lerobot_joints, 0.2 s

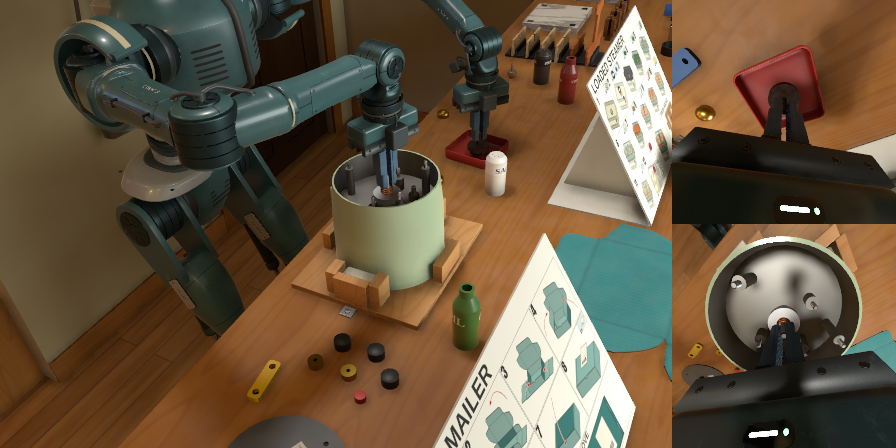R joints 92 20 -93 95 -88 87 -81, 446 -33 168, 0 1 -100, 41 91 0, 7. L joints 91 61 -115 90 -89 66 -15, 464 377 42, 0 0 -100, 69 72 0, 7. Torso joints 393. Base. Camera 882 -836 761, -45 66 -60, 86 50 -10
{"right_j1.pos": 92.4, "right_j2.pos": 20.3, "right_j3.pos": -93.0, "right_j4.pos": 95.1, "right_j5.pos": -87.8, "right_j6.pos": 87.4, "right_j7.pos": -80.9, "right_grip.pos": 7, "left_j1.pos": 91.5, "left_j2.pos": 61.1, "left_j3.pos": -115.5, "left_j4.pos": 90.3, "left_j5.pos": -89.4, "left_j6.pos": 66.2, "left_j7.pos": -14.8, "left_grip.pos": 7, "t1.pos": 393.5, "forward.pos": 0.0, "left.pos": 0.0, "turn_left.pos": 0.0}

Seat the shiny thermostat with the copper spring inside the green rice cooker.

{"right_j1.pos": 91.8, "right_j2.pos": 20.4, "right_j3.pos": -93.3, "right_j4.pos": 95.1, "right_j5.pos": -88.4, "right_j6.pos": 86.9, "right_j7.pos": -80.9, "right_grip.pos": 0, "left_j1.pos": 91.3, "left_j2.pos": 60.9, "left_j3.pos": -115.6, "left_j4.pos": 90.1, "left_j5.pos": -89.4, "left_j6.pos": 66.0, "left_j7.pos": -14.9, "left_grip.pos": 0, "t1.pos": 393.3, "forward.pos": 0.0, "left.pos": 0.0, "turn_left.pos": 0.0}
